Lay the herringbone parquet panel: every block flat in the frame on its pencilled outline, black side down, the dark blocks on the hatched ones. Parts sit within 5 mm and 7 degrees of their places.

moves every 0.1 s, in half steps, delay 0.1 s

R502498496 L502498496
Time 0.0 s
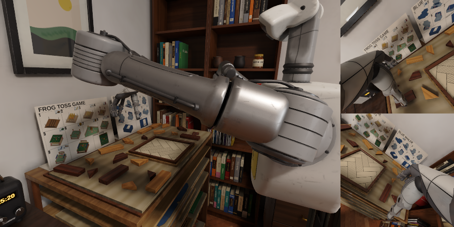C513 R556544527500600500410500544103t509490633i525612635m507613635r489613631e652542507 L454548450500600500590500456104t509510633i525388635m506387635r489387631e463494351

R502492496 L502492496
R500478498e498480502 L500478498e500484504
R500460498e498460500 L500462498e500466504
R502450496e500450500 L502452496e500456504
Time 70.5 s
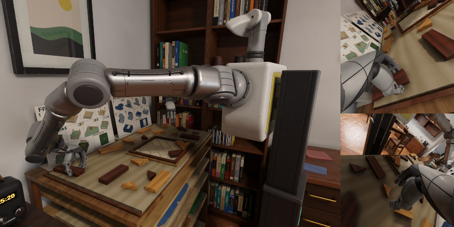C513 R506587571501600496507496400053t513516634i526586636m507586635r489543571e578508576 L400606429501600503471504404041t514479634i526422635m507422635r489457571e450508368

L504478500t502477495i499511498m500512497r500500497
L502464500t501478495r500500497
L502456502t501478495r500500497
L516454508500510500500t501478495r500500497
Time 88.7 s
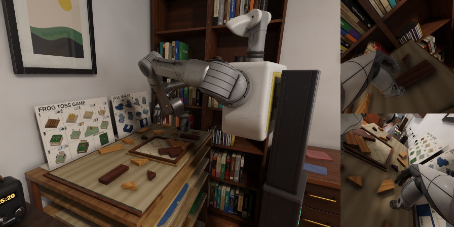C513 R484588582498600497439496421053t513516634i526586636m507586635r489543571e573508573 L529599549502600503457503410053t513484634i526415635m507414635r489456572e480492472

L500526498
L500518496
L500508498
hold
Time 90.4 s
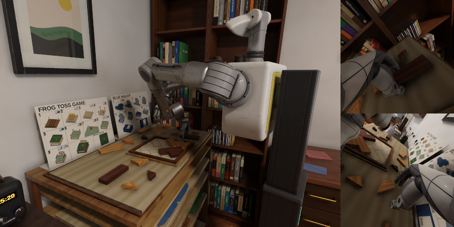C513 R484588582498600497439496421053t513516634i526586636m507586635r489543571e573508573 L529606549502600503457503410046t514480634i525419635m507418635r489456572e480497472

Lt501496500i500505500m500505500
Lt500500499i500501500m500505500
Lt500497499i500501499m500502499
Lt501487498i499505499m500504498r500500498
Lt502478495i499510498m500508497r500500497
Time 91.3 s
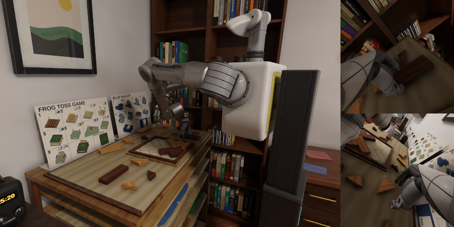C513 R484588582498600497439496421053t513516634i526586636m507586635r489543571e573508573 L529605549502600503457503410039t514477634i526422635m507421635r489456567e480496472

L502462496t501478495m500511497r500500497
L498456494t501478495r500499497
L486454478500494500500t501478495r500499497
L467458456500484500500t501478495r500499497
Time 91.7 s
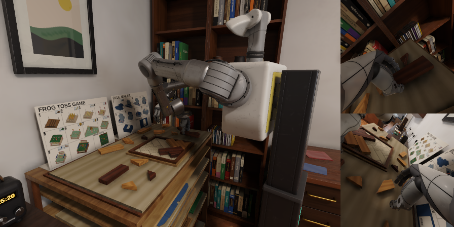C513 R484588582498600497439496421053t513516634i526586636m507586635r489543571e573508573 L529599549502600503457504410039t514477634i525422635m507422635r489456564e480491471

L447474431500476500500t501478495r500499498
L431490411500470500500t501477494r500499498e469454452
L425498403500466500500t501477494r500499499e465464446
L425498403498466500500t501478494r500499499e455480437
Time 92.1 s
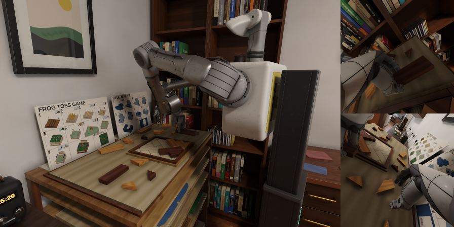C513 R484587582498600497439496421053t513516634i526586636m507586635r489543571e573508573 L516593533501600504476504403039t514477634i525422635m507422635r489454561e473477460

L425500403498466500500t501478494e443496423
L425500403500466500500t501478495e435510409
L425500403498466500500t501478495e429526391
L423500401498466500500t501478495e428538373
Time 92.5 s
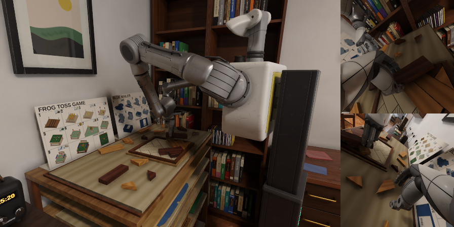C513 R484588582498600497439496421053t513516634i526586636m507586635r489543571e573508573 L499593513500600504502504400039t514477634i525422635m507422635r489454560e459478439

L425500401498466502500t501478494e436550363
L429500407500468502500t501477494e448554359
L441500423500474500500t501477494e466552376
L457500445500480500500t501478494e481538408
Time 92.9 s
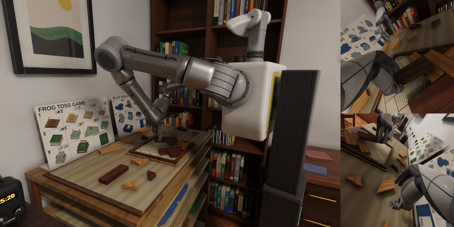C513 R484588582498600497439496421053t513516634i526586636m507586635r489543571e573508573 L485593495499600504523504403039t514477634i525422635m507422635r489454560e449485416

R504498500 L480498472t501478494e493520456
L496498494498496500500t501478494e498508490
Lt501478495e500502504
Lt501478495
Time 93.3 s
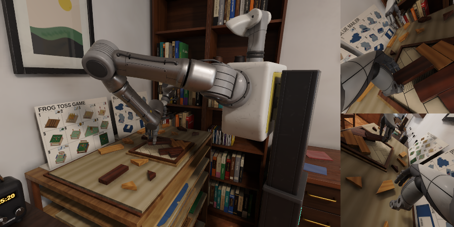C513 R484587582498600497439496421053t513516634i526586636m507586635r489543571e573508573 L479593487499600503532503405039t514477634i525422635m507422635r489454560e447491403

L502500498t501478495
L502512498t501478494
L502526498t501477494
L502532500t501477494
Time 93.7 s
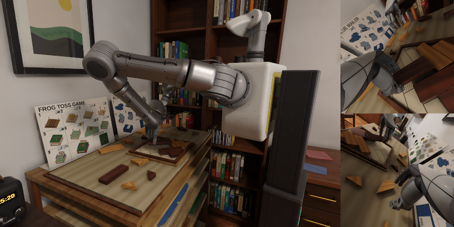C513 R484587582498600497439496421053t513516634i526586636m507586635r489543571e573508573 L479595488499600503533503406039t514477634i525422635m507422635r489454560e446494404

L502530500t501478495
L504526498t501478495e494538494
L504520496t501478495e496536492
L508512494502500500500t501478494
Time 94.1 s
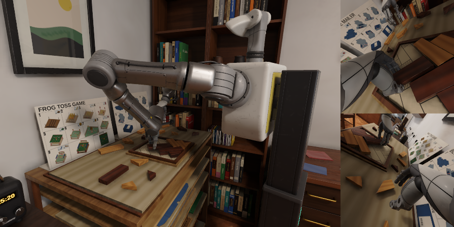C513 R484588582498600497439496421053t513516634i526586636m507586635r489543571e573508573 L479601488499600503533503405039t514477634i525422635m507422635r489454560e446499404

L510506496t501477494
L508502496t501478494
L508502496t501478495
Lt500478495
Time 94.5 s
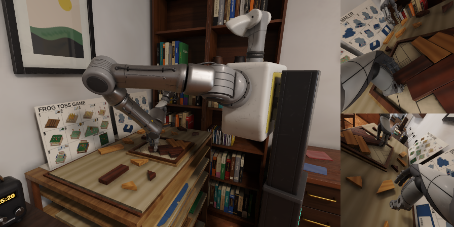C513 R484587582498600497439496421053t513516634i526586636m507586635r489543571e573508573 L480603487499600503533504406039t514477634i525422635m507422635r489454560e445503403

Lt500478495
Lt500478495
Lt500478495
Lt500478494
Lt500478494
Lt500478494
Lt500478495
Lt500478495
L502500500t500478495
Lt500478495
Lt500477494m499510497
Lt500477494
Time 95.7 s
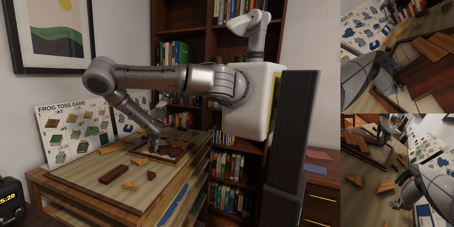C513 R484587582498600497439496421053t513516634i526586636m507586635r489543571e573508573 L481604487499600504533504406042t514479634i526422635m507421635r489454560e445504403

Lt500477494
Lt500488498i500506499m500505499
Lt500501500i500501500m501500500
Li500499500
Lm500499500
Lt500500499i500499500
Lt500501500i500499500m500498500
Lt499504500i500495500m500495500r500500501
Lt499505501i500494500m500494500r500502505
Lt499503500r500503507
Lr500503507
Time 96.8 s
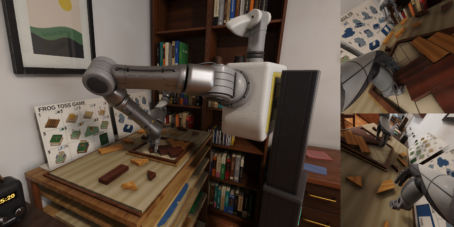C513 R484587582498600497439496421053t513516634i526586636m507586635r489543571e573508573 L481604487499600503533503406052t513484634i526416635m507415635r489455563e445504403

Lr500501506
hold
L502492500
L504482500r500500501
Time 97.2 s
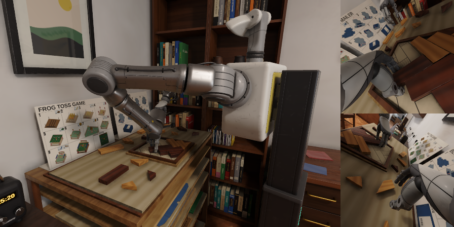C513 R484587582498600497439496421053t513516634i526586636m507586635r489543571e573508573 L481604487499600503533503406054t513484634i526415635m507414635r489457570e445503403

L502470498r500500501
L502462498
L490458500500498500500
L466456504500494502500e506454492
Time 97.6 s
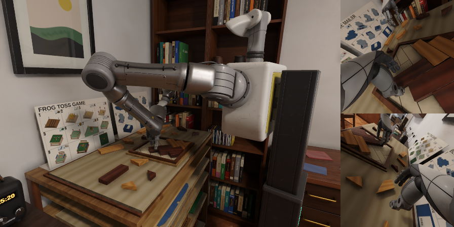C513 R484587582498600497439496421053t513516634i526586636m507586635r489543571e573508573 L481597487499600504533504406054t513484634i526414635m507414635r489457571e446497401

L438464505500488500500e506452484
L410482507500484500500
L392496509500482500500
L388498512500480500500
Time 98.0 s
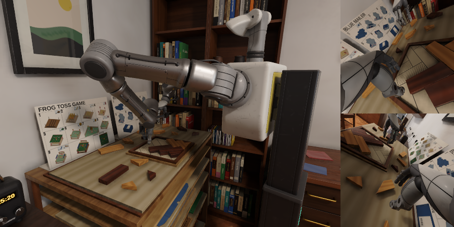C513 R484587582498600497439496421053t513516634i526586636m507586635r489543571e573508573 L465592489499600503541503409054t513484634i526414635m507414635r489457571e447491397

L388498510500480502500e502490506
L392498509500480502500
L392496511500480502500
L390496511500480502500
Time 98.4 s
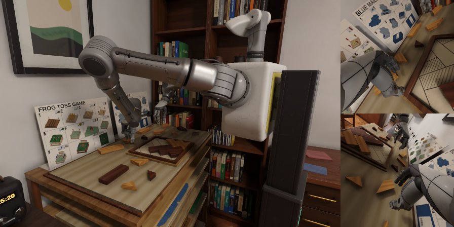C513 R484588582498600497439496421053t513516634i526586636m507586635r489543571e573508573 L443592491499600503553503415054t513484634i526414635m507414635r489457571e447489397

L404498509500482502500
L426500507500486502500
L456498505500492502500
L484498500
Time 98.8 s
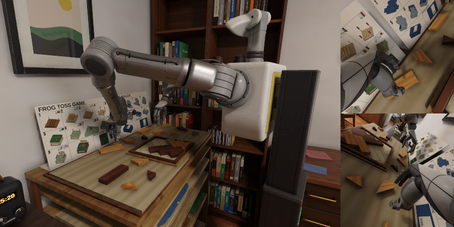C513 R484588582498600497439496421053t513516634i526586636m507586635r489543571e573508573 L421592493498600502564503423054t513484634i526414635m507414635r489457571e447489401

L500498498502498502500
hold
hold
L518514510
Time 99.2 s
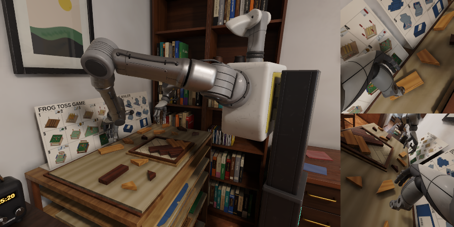C513 R484587582498600497439496421053t513516634i526586636m507586635r489543571e573508573 L420592493498600503565504424054t513484634i526414635m507414635r489457571e447490401

L534530520500502500500
L534536518
L524534512
L514534504
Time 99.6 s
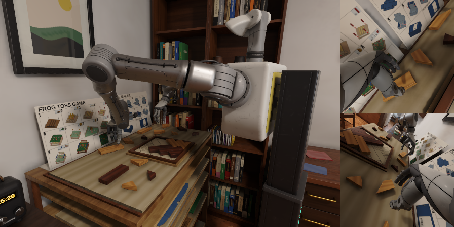C513 R484588582498600497439496421053t513516634i526586636m507586635r489543571e573508573 L425597496498600503564503423054t513484634i526414635m507414635r489457571e446495403

L506532500
L502526500
L502520498
hold
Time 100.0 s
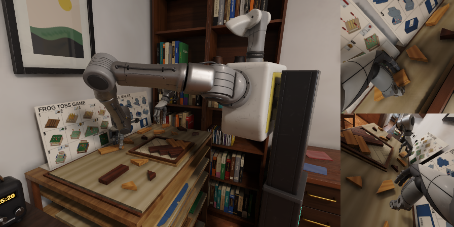C513 R484587582498600497439496421053t513516634i526586636m507586635r489543571e573508573 L426605497498600503564503423054t513484634i526414635m507414635r489457571e445502404

hold
L504498500
hold
hold
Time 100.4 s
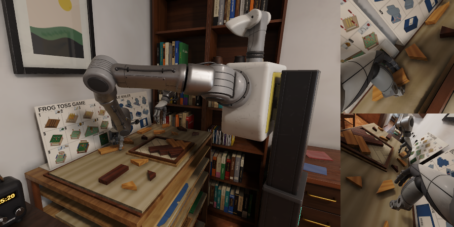C513 R484587582498600497439496421053t513516634i526586636m507586635r489543571e573508573 L426606497498600503564503423054t513484634i526414635m507414635r489457571e445503404

hold
Lt501497500i500504500m500504500
Lt501495500i500505500m500505500
Li500505500m500505500
Lt501496501i500505500m500505500
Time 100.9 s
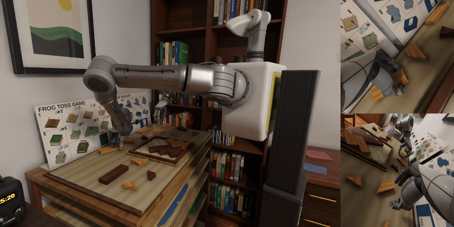C513 R484587582498600497439496421053t513516634i526586636m507586635r489543571e573508573 L426606497498600503564503423047t513481634i526418635m507418635r489457571e445503404

Lt500497501i500505500m500505500
Lt500501500i500505500m500502500
Lt500495499i500502500m500502499
L502498498t501485497i499505499m500506498r500499497
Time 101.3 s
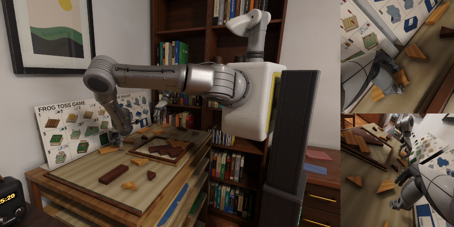C513 R484587582498600497439496421053t513516634i526586636m507586635r489543571e573508573 L426606497498600503564503423042t513480634i526423636m507421636r489457571e445503404

Lt502476495i499508498m499509497r500500497
Lt502476494i499510497m499510496r500500497
L502490500t502476494i499512497m499512496r500500497
L502478500t502477494i499513497r500500497e502480512
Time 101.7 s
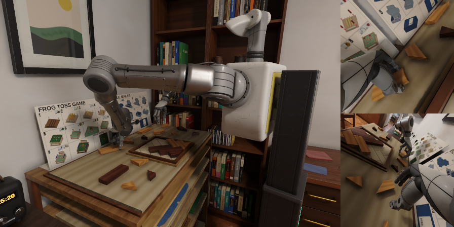C513 R484588582498600497439496421053t513516634i526586636m507586635r489543571e573508573 L426605497498600503564503423039t514477634i526422635m506422635r489456567e445502404

L502466498t502477495r500500497
L502458498t502477495m500512497r500499497
L514456504498494502500t502477495r500499497
L536454516498480502500t502476494i498512498r500499497
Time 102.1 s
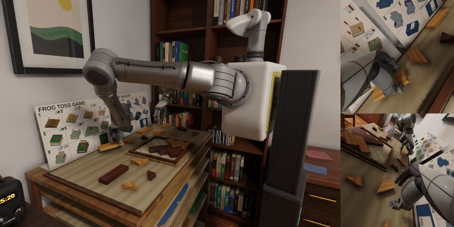C513 R484588582498600497439496421053t513516634i526586636m507586635r489543571e573508573 L427599497498600503565504424039t514478634i526423635m507422635r489456564e446497404

L568466529500464500500t502476494r500499497e509476558
L595482543500448500500t502476494e513490592
L611494551498438500500t502476494r500499499e522506624
L619498554498436500500t502476494r500499499e534510640
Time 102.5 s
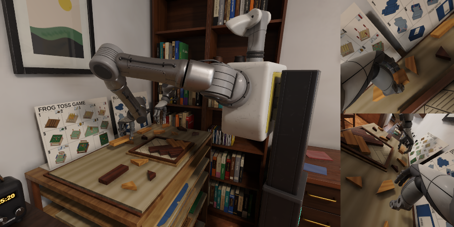C513 R484587582498600497439496421053t513516634i526586636m507586635r489543571e573508573 L445593506497600502588504452039t514478634i525423636m507422636r489454561e449492421

L619500552498436500500t502476494e548518647
L617500550498436500500t501476494e560524645
L617498550498436500500t501476494e570528639
L619498550498436500500t501476494e578534629
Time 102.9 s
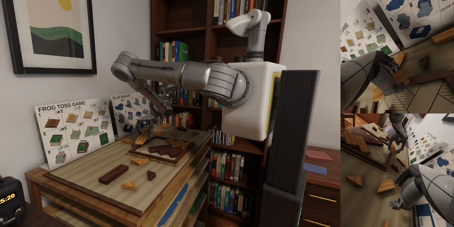C513 R484588582498600497439496421053t513516634i526586636m507586635r489543571e573508573 L469593517497600501600503498039t514478634i525423636m507422636r489454560e460496449

L607498545498442500500t501476494e573536605
L582500535498454500500t501476494e563530579
L552500519498472500500t501476494
L522498506500488500500t501476494
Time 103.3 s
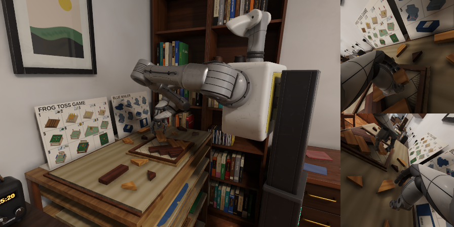C513 R484588582498600497439496421053t513516634i526586636m507586635r489543571e573508573 L487593525497600498595504531039t514478634i525423636m507422636r489454560e473501467

L504498498t501476494
Lt501476494
Lt501476494
L502506498t501476494
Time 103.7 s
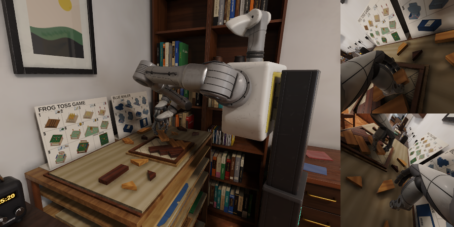C513 R484588582498600497439496421053t513516634i526586636m507586635r489543571e573508573 L487593525497600499594504533039t514478634i525423636m507422636r489454560e474501467

L500520498t501476494
L498530498t501476494
L498530498t501476494
L500528498t501476494
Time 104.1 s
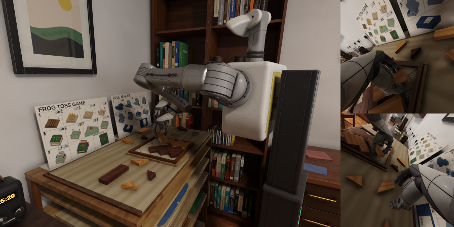C513 R484588582498600497439496421053t513516634i526586636m507586635r489543571e573508573 L487599525497600498594504533039t514478634i525423636m507422636r489454560e474506468

L504524496t501476494
L506516496t501476494
L508508496t501476494
L508502496t501476494
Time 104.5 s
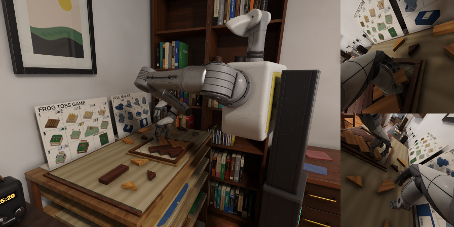C513 R484588582498600497439496421053t513516634i526586636m507586635r489543571e573508573 L488603525497600499594504533039t514478634i525423636m507422636r489454560e475509468

L508500496t501476494
L506500496t501476494
Lt500476494
Lt500476494
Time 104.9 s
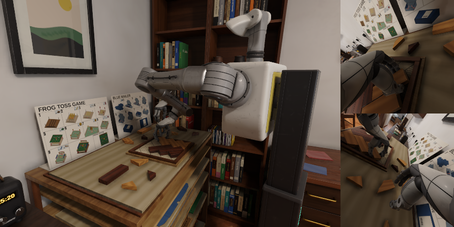C513 R484588582498600497439496421053t513516634i526586636m507586635r489543571e573508573 L489604525497600499594504533039t514478634i525423636m507422635r489454560e475509469

Lt500476494
Lt500476494
Lt500476494
Lt500476494
Lt500476494
Lt500476494
L500498496t500476494
Lt500476494
L500498496t500476494
Lt500476494
Lt500476494
Lt500482496i499509498m500509497
Lt500494499i500503499m500503499
Lt500501500i500499500m500499500
hold
Li500499500m500499500
Lt500501500i500499500m500499500
Lt500502500i500497500m500497500
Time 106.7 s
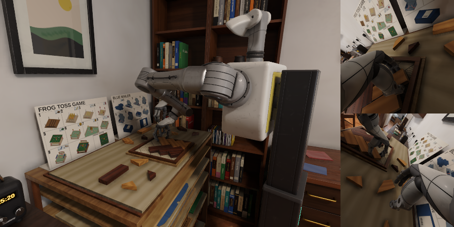C513 R484588582498600497439496421053t513516634i526586636m507586635r489543571e573508573 L489604525497600499594504533044t514480634i526420636m507420636r489454560e475509469

Lt499506500i500493500m500494500r500501503
Lt499505500i500494500r500501506
Lt500502500r500501507
Lr500501506
Lr500501505
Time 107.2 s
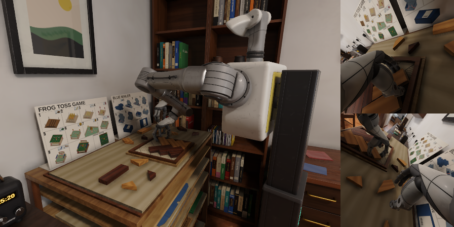C513 R484588582498600497439496421053t513516634i526586636m507586635r489543571e573508573 L489604525497600499594504533054t513485634i526414636m507414636r489455566e475509469

L500496496r500501504
L500486496
L500476498
L502466498
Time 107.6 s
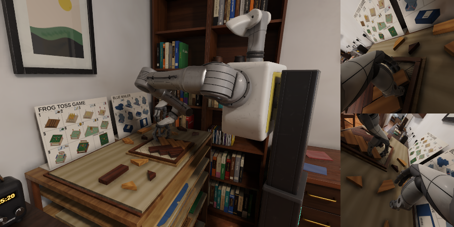C513 R484588582498600497439496421053t513516634i526586636m507586635r489543571e573508573 L489603524497600499594504533054t513484634i526414636m507414636r489456571e475509469

L506458500500504500500
L520456512500516500500e508464506
L540460525500532500500
L567474545500552500500
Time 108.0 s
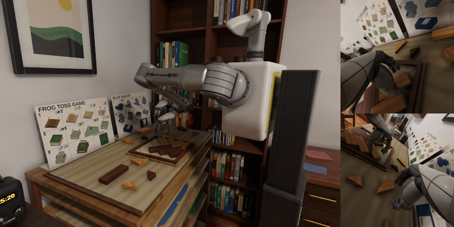C513 R484588582498600497439496421053t513516634i526586636m507586635r489543571e573508573 L492594527497600499597504524054t513484634i526414636m507414636r489456571e476501470

L587490557500570500500
L595498563500576500500e538496531
L595498563502576500500e538494529
L595498563502578498500e534500526
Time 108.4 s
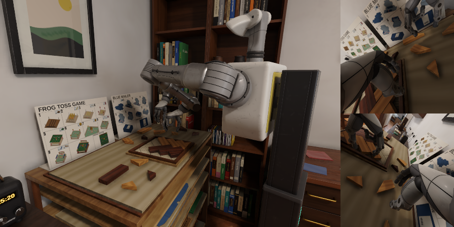C513 R484588582498600497439496421053t513516634i526586636m507586635r489543571e573508573 L510591540496600500597504474054t513484634i526414636m507414636r489456571e485499476

L597498563502578498500e530502522
L595498565502576498500e532502522
L591498563502574498500e526508518
L575496551502562498500e518508512
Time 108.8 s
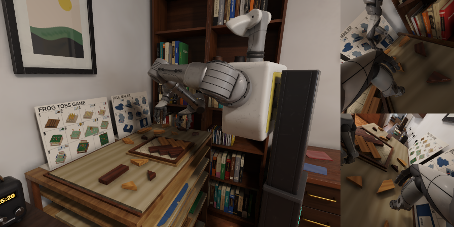C513 R484588582498600497439496421053t513516634i526586636m507586635r489543571e573508573 L531592554497600501567503426054t513484634i526414636m507414636r489456571e492498481

L554496535502546498500e512506508
L528496516504524498500e506504504
L508496504e496506498
hold
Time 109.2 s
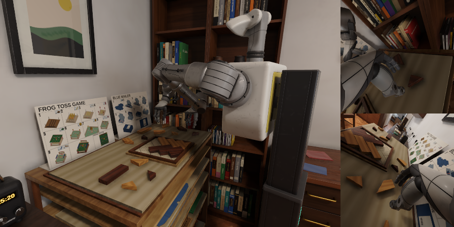C513 R484588582498600497439496421053t513516634i526586636m507586635r489543571e573508573 L541591561497600503544504410054t513484634i526414636m507414636r489456571e495498483

L500498498500500498500
hold
hold
L518514502t500498500i500502500m500502500
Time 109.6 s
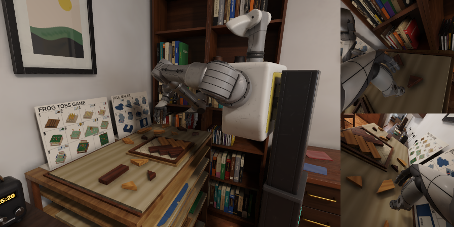C513 R484588582498600497439496421053t513516634i526586636m507586635r489543571e573508573 L541591561498600503544503410054t513484634i526414636m507414636r489456571e494499483

L534530508t501495500i500505500m500506500
L534536508i500505500
L524534504502498500500t501495500i500506500m500506500
L512534500t501496500i500505500m500504500e510544506
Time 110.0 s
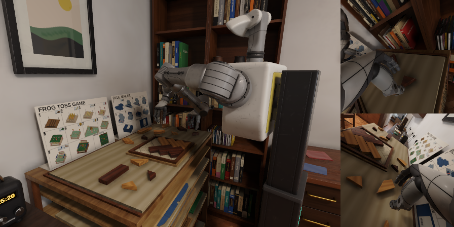C513 R484588582498600497439496421053t513516634i526586636m507586635r489543571e573508573 L546598563498600503544503410045t514480634i526419636m507420636r489456571e500506486

L502532498t500499500i500501500m500501500e498552498
L498526496t500494499i500504499m500504499e492552494
L500518496500500500500t500499500i500501500m500501500e496544496
L500508498t500498500i500502500m500502500e496528496
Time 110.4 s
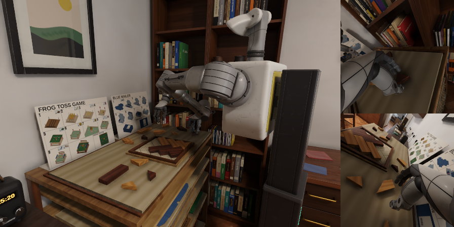C513 R484588582498600497439496421053t513516634i526586636m507586635r489543571e573508573 L547604563499600503545503411036t514475634i526423635m507424635r489456571e499515485

Lt500501500i500499500m500499500e498514498
L502498496
hold
Lt500499500i500502500m500502500
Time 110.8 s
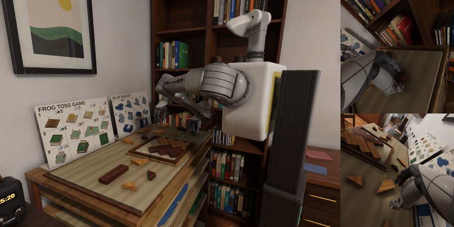C513 R484587582498600497439496421053t513516634i526586636m507586635r489543571e573508573 L547605563498600503545503411036t514475634i526423635m507423635r489456571e498517485

Lt501496500i500504500m500505500
Li500504500
Lt501496500i500504500m500505500
Lt500497500i500504500m500505500
